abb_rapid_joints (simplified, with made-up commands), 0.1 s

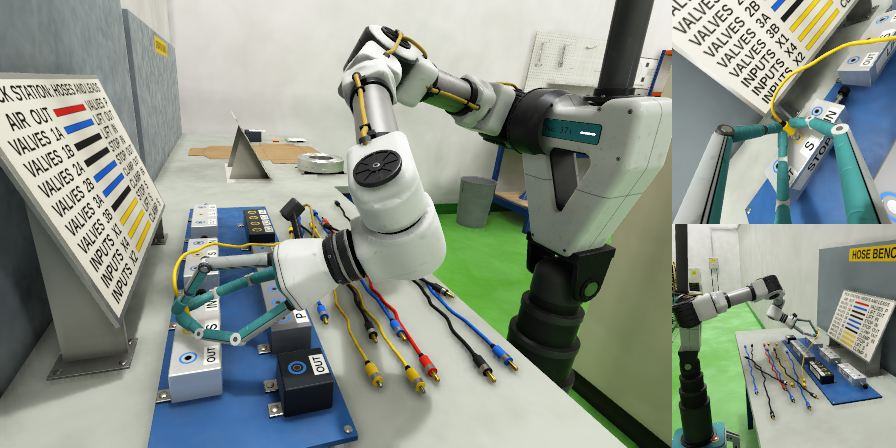R joints 111 -10 -118 75 -129 85 95, 735 95 78, 83 -33 -44, -51 -16 -84, 7, tips 0 -8 197, 15 6 200, -5 0 197. Torso joints 274. Base. Camera 682 523 354, -29 -89 -35, -96 29 6
MoveAbsJ [111.3,-10.1,-118.1,74.9,-128.6,85.4,95.1], v10, fine, tool0;
g_MoveTo 6.8;
Set_thumb [0.0,-8.3,197.4];
Set_index [15.3,5.8,200.5];
Set_middle [-4.8,0.3,196.7];
Set_torso [274.1];
Set_base [0.0,0.0,0.0];

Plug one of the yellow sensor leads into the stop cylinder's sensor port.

MoveAbsJ [111.7,-6.9,-114.9,76.0,-124.3,82.8,91.4], v150, fine, tool0;
g_MoveTo 10.2;
Set_thumb [0.0,8.4,190.8];
Set_index [-11.8,-8.1,188.5];
Set_middle [11.2,-4.7,189.7];
Set_base [0.0,0.1,0.0];
